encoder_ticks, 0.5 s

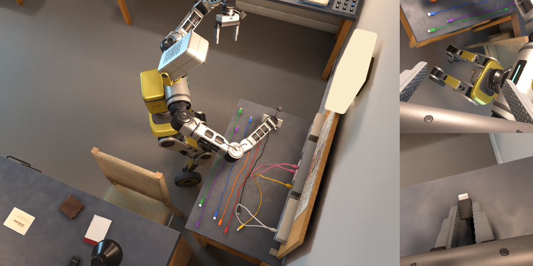R joints 65 39 -85 76 92 -42 -30, 568 -133 17, 32 51 -80, 85 -53 0, 19. L joints 106 43 -55 94 136 -107 14, 337 130 464, -20 -53 -82, -84 -34 43, 110. Torso joints 387. Base. Camera 133 -1011 1823, 0 43 -90, 98 -15 -8
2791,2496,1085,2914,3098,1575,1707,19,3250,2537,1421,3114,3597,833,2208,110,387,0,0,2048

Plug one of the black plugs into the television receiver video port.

2805,2514,1086,2945,3086,1565,1737,0,3251,2537,1421,3115,3597,833,2208,110,387,0,0,2048
